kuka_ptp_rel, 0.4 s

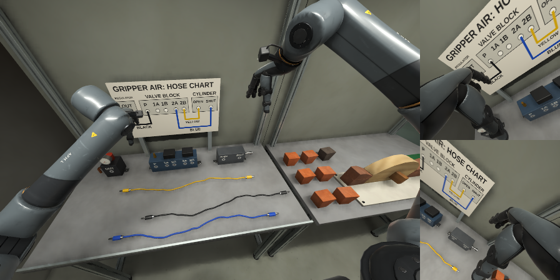R joints 68 84 -32 99 -97 88 -149, 550 -254 452, 0 0 -100, 100 0 0, 96, tips 17 -13 122, 29 106 123, 6 107 125, -18 107 121. L joints 42 46 -25 114 29 -93 47, 635 212 324, 15 7 -99, -98 -8 -16, 71, tips 17 13 122, 29 -105 123, 6 -44 75, -13 -40 67. Torso joints 736. Base. Camera 135 -15 652, 76 -13 -64, -17 -99 0

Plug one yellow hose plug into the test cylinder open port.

R: PTP_REL {A1 -0.06, A2 0.07, A3 0.04, A4 0.03, A5 0.05, A6 -0.04, A7 -0.02}
L: PTP_REL {A1 -16.41, A2 -11.35, A3 2.65, A4 -5.28, A5 -27.94, A6 8.16, A7 -9.32}
L: GRIP(70.5)
